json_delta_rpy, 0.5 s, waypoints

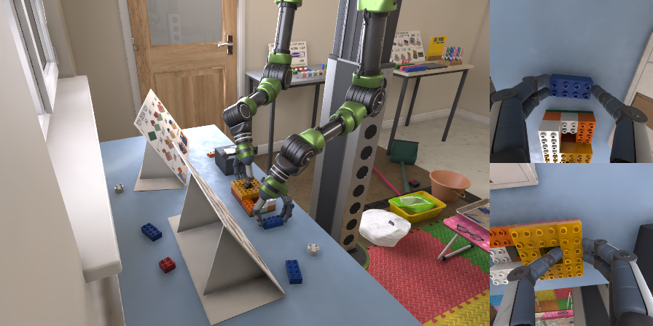R 418 92 52, 1 -4 -100, -1 -100 4, 25, tips 0 -21 145, 12 22 146, -12 22 146. L 415 296 25, 0 1 -100, 100 -5 0, 61, tips 0 38 146, 12 -39 147, -12 -40 147. Base. Camera 842 1001 660, -38 -80 -47, -91 42 1

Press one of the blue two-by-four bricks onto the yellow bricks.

{"right": {"position": {"x": 0.9, "y": -1.4, "z": -1.5}, "rotation": {"roll": 2.2, "pitch": 0.5, "yaw": 0.0}, "grip": 0.23, "thumb": {"thumb_x": 0.0, "thumb_y": -2.8, "thumb_z": -0.2}, "index": {"index_x": 0.0, "index_y": 1.9, "index_z": -0.4}, "middle": {"middle_x": 0.0, "middle_y": 2.8, "middle_z": 0.0}}, "left": {"position": {"x": 0.3, "y": 0.1, "z": -0.4}, "grip": 0.34, "thumb": {"thumb_x": 0.0, "thumb_y": -24.1, "thumb_z": -6.0}, "index": {"index_x": 0.0, "index_y": 18.7, "index_z": -3.7}, "middle": {"middle_x": 0.0, "middle_y": 19.0, "middle_z": -3.4}}, "base": {"forward": 0.1, "left": 0.0, "turn_left": 0.0}}
